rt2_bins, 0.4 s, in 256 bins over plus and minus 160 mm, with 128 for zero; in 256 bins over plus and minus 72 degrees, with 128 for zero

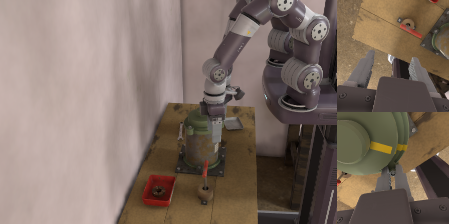R 321 33 969, 0 -1 -100, -55 -84 1, 12. L 349 319 1075, -1 0 -100, 20 -98 0, 66. Base. Camera 355 1351 1728, 12 -87 -48, -99 -11 -5

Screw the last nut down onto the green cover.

0 128 128 128 128 127 43 254 128 128 128 128 128 128 76 128 128 128
